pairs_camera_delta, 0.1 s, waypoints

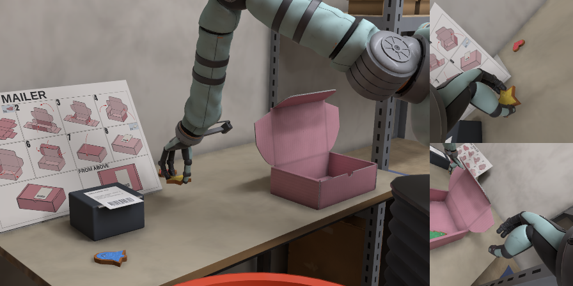R 430 -134 1527, -23 94 24, -90 -30 32, 29, tips 13 18 104, 18 60 105, 3 60 105. L -90 80 1344, -1 97 24, 74 17 -65, 35, tips 12 -13 104, 18 -59 105, 3 -62 105. Base. Camera 471, 1 -97 -25

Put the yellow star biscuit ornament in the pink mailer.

R: position x=-1 y=-2 z=+4 rotation rx=+0.0 ry=+0.4 rz=+0.4 grip=+1 thumb thumb_x=+0 thumb_y=+0 thumb_z=+0 index index_x=+0 index_y=-1 index_z=+0 middle middle_x=+0 middle_y=+0 middle_z=+0 | L: position x=-3 y=-2 z=+6 grip=-14 thumb thumb_x=+1 thumb_y=-11 thumb_z=-1 index index_x=+0 index_y=+5 index_z=-1 middle middle_x=+1 middle_y=+6 middle_z=-1 | base forward=-4 left=-2 turn_left=+0.1
